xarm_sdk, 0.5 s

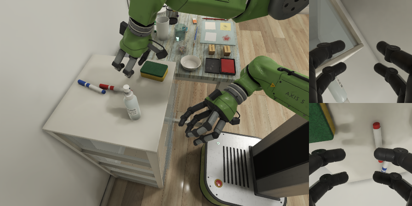R 607 -27 312, 37 -7 -93, 29 96 4, 35, tips 18 -26 131, 18 25 130, -18 25 130, -18 -25 130. L 391 131 233, 65 64 -40, -39 74 55, 43, tips 18 30 147, 18 -29 146, -18 -30 146, -18 29 146. Camera 423 334 656, 18 -55 -82, -97 -22 -7
right.set_servo_cartesian([607.2, -27.0, 312.4, 177.6, 21.9, 162.5])
right.set_gripper_position(234)
right.move_thumb(18.4, -25.9, 130.7)
right.move_index(18.4, 24.8, 130.5)
right.move_middle(-18.4, 24.8, 130.5)
right.move_ring(-18.4, -25.4, 130.5)
left.set_servo_cartesian([391.3, 131.1, 232.8, 126.3, 47.3, 162.7])
left.set_gripper_position(292)
left.move_thumb(18.4, 29.8, 146.8)
left.move_index(18.4, -29.5, 146.3)
left.move_middle(-18.4, -29.5, 146.3)
left.move_ring(-18.4, 29.5, 146.3)

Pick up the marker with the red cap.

right.set_servo_cartesian([630.6, -15.9, 305.8, 179.8, 24.7, 173.9])
right.move_thumb(18.4, -26.1, 130.3)
right.move_index(18.4, 25.2, 130.3)
right.move_middle(-18.4, 25.2, 130.3)
right.move_ring(-18.4, -26.1, 130.7)
left.set_servo_cartesian([391.5, 78.0, 215.2, 105.5, 29.9, 124.1])
left.set_gripper_position(293)
left.move_thumb(18.4, 29.6, 146.3)
left.move_index(18.4, -29.9, 146.3)
left.move_middle(-18.4, -29.9, 146.3)
left.move_ring(-18.4, 29.9, 146.3)
